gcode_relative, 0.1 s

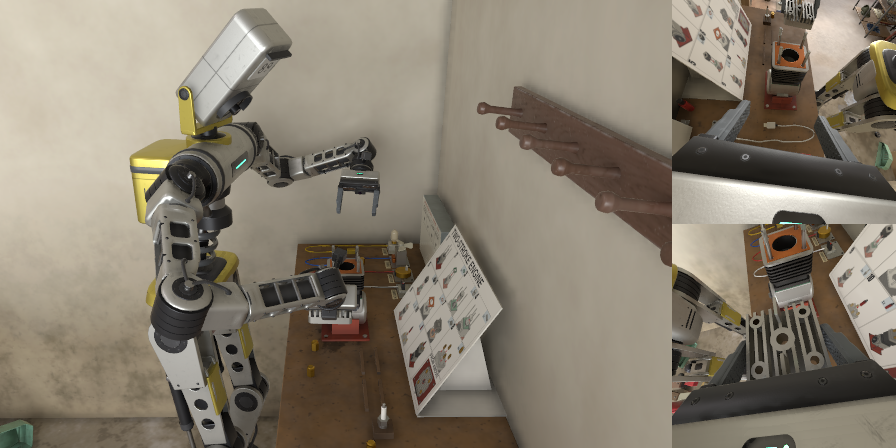R 346 -126 174, -10 75 -65, 99 12 0, 96. L 353 281 250, -1 -77 -64, -100 1 0, 90. Base. Camera 522 -1214 830, -14 91 -38, 99 15 1

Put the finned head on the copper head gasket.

T1 G91 G1 X0.4 Y17.1 Z17.1 A0.2 B0.0 C0.2 S81.9
